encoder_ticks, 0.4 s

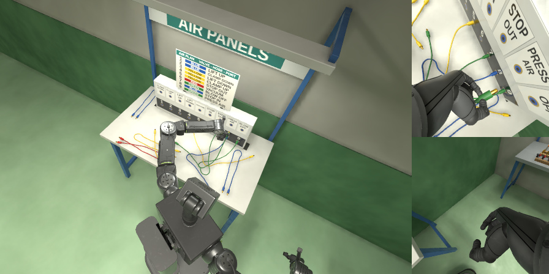R joints 74 106 -72 128 89 -61 86, 389 -374 1053, 10 61 -78, 64 -64 -42, 14, tips 14 21 90, 14 58 92, 5 37 62, -8 34 56, -18 33 50. L joints 93 64 -96 92 78 -64 163, 614 348 1023, 70 -45 -55, 22 -60 77, 3, tips 15 -27 91, 15 -48 93, 5 -38 53, -8 -36 47, -18 -35 43. Torso joints 741. Base. Camera -122 -183 2212, 41 41 -81, 80 -60 10
2888,3251,1234,3507,3064,1350,3022,14,14,21,90,14,58,92,5,37,62,-8,34,56,-18,33,50,3111,2773,952,3096,2939,1314,3903,3,15,-27,91,15,-48,93,5,-38,53,-8,-36,47,-18,-35,43,741,0,0,2048

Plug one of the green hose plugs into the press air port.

2888,3251,1233,3507,3064,1350,3022,14,14,21,90,14,58,91,5,37,63,-8,34,56,-18,33,50,3064,2718,972,2922,2988,1374,3842,0,18,-51,75,20,-26,75,5,-38,53,-8,-36,47,-18,-35,43,742,0,0,2048
